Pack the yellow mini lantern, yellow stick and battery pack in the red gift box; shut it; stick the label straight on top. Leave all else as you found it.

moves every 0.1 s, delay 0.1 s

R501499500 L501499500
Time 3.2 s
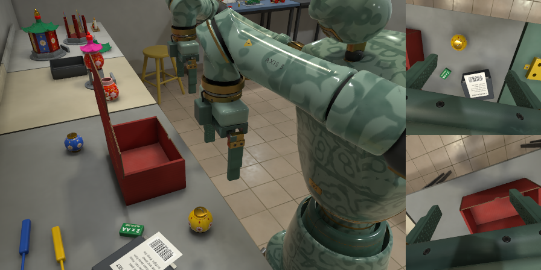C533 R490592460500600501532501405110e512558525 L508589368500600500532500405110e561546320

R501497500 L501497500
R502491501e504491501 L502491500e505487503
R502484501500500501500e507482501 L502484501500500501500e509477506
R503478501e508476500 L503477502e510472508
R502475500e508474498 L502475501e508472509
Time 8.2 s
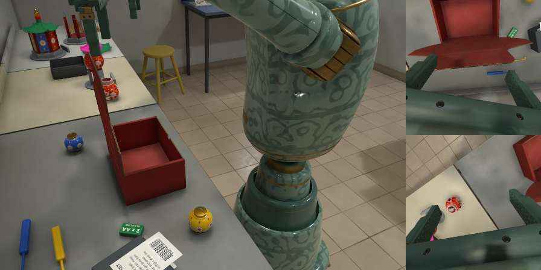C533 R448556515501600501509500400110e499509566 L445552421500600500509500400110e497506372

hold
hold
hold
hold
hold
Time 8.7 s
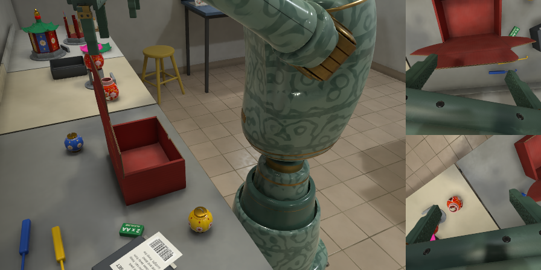C533 R448556517501600501508501400110e498509568 L444552423500600500508500400110e495506374

hold
R498502498499504499460 L494502493501501503460
R496505495497510499460 L487506485503502506460
R491511490495518497460 L476514473504506509460
R486516486493524495460 L468522464505509512476
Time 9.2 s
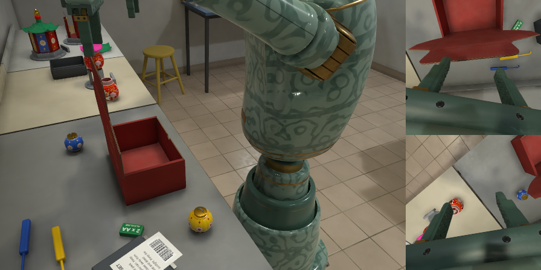C533 R446557515502600497498498400056e497510567 L440554419494600503505503400062e495508370

R484519483492528494500 L468531458503513511500
R483519483491530493500 L472538456501518509500
R484519484491531491500 L481545459498522505500
R483519484492531490500 L489551462495525500500
R483519483493530489500 L494555464493528496500
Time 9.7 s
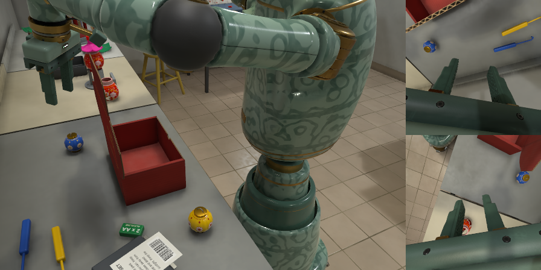C533 R437568507510597479445488417030e489519564 L425574397483598509473504404048e495527355

R483520483494530488500 L498556464493529494500
R485523482494528488500 L499556464493528494500
R488525482495525488500 L498555463494527494500
R493523486497517491500 L495553462496526495500
R498518490498509496500 L493552462497524497500
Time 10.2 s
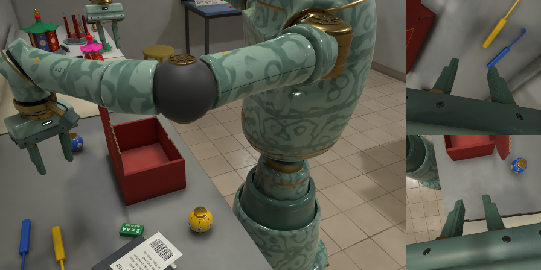C533 R429580497517591463411499455030e481529558 L423605377498600502429500430048e494546353

R501510495 L492551465498520499500e495526511
L492549472498515500500e494524515
L494538483499509501500
L497526493
L499511498499501501500
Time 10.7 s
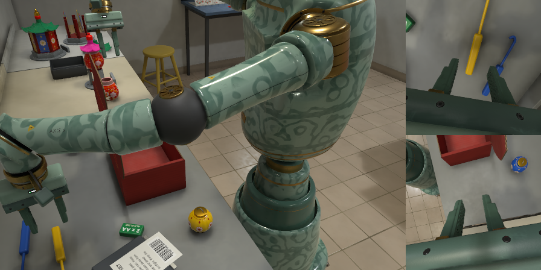C533 R429584495517591461409500460030e480533557 L420629362501600501412501453048e491560359

L500502500
R501499500
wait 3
R501499500
hold
R501499500
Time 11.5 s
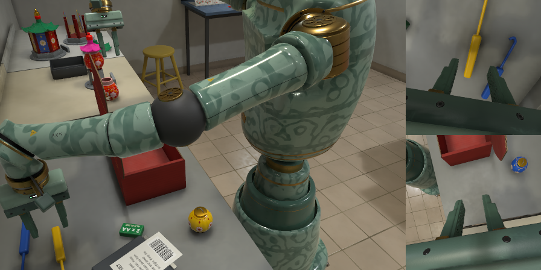C533 R429584495517591461409500459030e480533557 L420631362500600500412500453048e491562360

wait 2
L501504500
L501511500
L502520500501501500500
L502527500
L501528500
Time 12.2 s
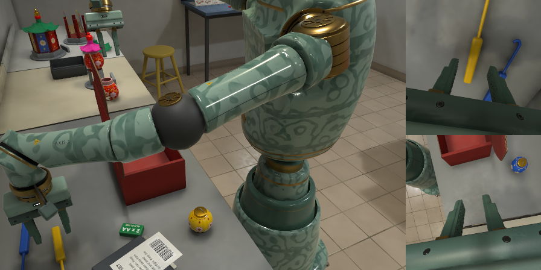C533 R429584495517591461409500459030e480533557 L420637362500600500411501454048e490564362

L501525500
L501519500
L501513500500500501463
L501507500
hold
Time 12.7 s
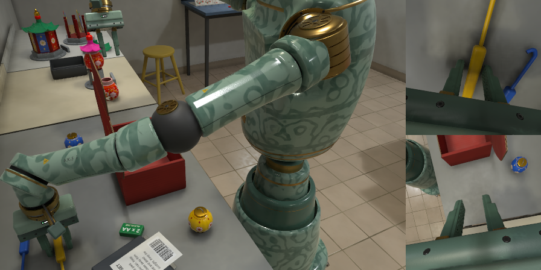C533 R429583495517591461409500459030e480533557 L420648362500600501411500454018e489571368

hold
L501500500
L500494500
L501483499500500500490
L504465496499500500500
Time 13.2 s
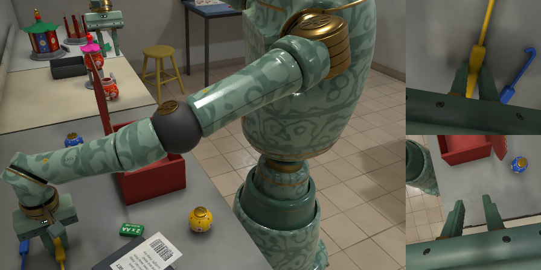C533 R429584495517591461409500459030e480533557 L420647362500600500411500454017e489571367

L511453490498500499500e513472465
L525453484498500499500
L540461482497500500500
L553472485497500501500
L560480491498499501500
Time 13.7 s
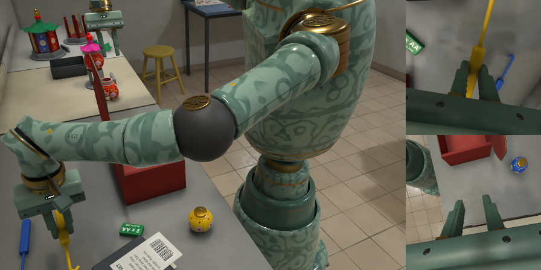C533 R429584495517591461409500459030e480533557 L433626355498600495411496454017e501558346

L562486500499498501500
L561490507500498502500
L559492517501498502500
L556494527501498502500
L546495540502497501500
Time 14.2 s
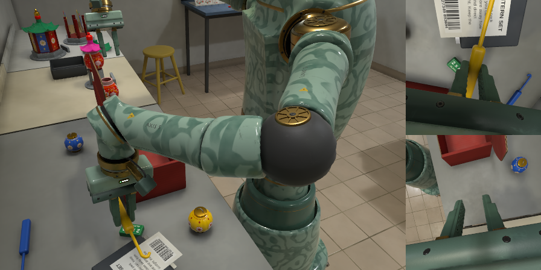C533 R429583495517591461409500459030e480533557 L464619359493600494413491451017e527553327

L534495550502497500500
L519495557502497499500e475497509
L506496562502498499500
L496496563502498499500
L490497563503498498500
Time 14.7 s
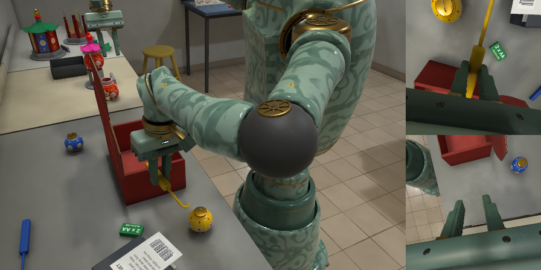C533 R429584495517591461409500459030e480533557 L476617387493600496416492447017e523552329

L485497562503498498500
L481498560502498498500
L479499559502498498500
L478501559502498498500
L477503556502498498500
